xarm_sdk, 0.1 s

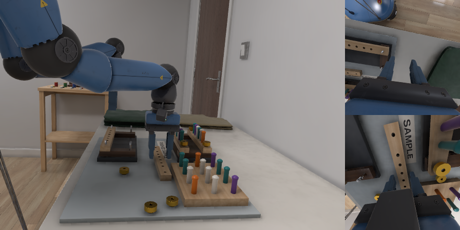R 511 6 821, -1 0 -100, 97 -25 -1, 41. L 440 340 908, 0 0 -100, 27 96 0, 42. Base. Camera 232 -641 1067, 43 89 -18, 90 -42 7
right.set_servo_cartesian([511.1, 5.8, 820.6, -179.7, 0.1, 75.4])
right.set_gripper_position(366)
left.set_servo_cartesian([440.0, 340.3, 907.8, 179.9, 0.0, 164.1])
left.set_gripper_position(378)
base.move(0.0, 0.0, 0.0)

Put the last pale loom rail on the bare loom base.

right.set_servo_cartesian([511.2, 5.8, 808.2, -180.2, -0.1, 75.9])
left.set_servo_cartesian([440.1, 340.3, 907.7, 179.9, -0.1, 164.1])
